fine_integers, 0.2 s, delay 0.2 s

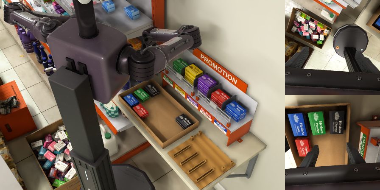R 441 -41 987, 0 -1 -100, 93 -38 0, 65. L 260 292 1058, 0 0 -100, 0 -100 0, 110. Base. Camera -718 -750 2240, 58 39 -72, 52 -86 -5
44071,-4143,98720,26041,17507,-102,6473,26022,29173,105769,31411,0,-35,11000,0,0,0

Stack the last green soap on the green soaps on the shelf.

40846,747,91756,25961,17687,-131,6473,25993,29193,105765,31425,-3,-33,11000,2,3,1
